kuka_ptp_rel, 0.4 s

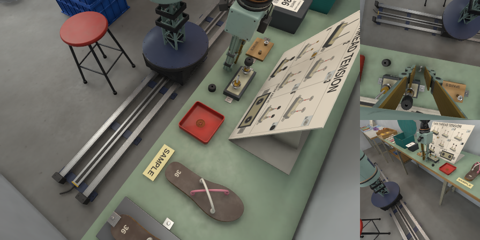R joints 35 51 108 -8 26 -30, 605 -422 789, -11 0 -99, -5 100 0, 32. Torso joints 146. Camera 792 -947 1381, -31 34 -89, 82 56 -7

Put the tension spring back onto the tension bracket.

PTP_REL {A1 -0.14, A2 0.19, A3 0.02, A4 -0.57, A5 -0.24, A6 0.69}
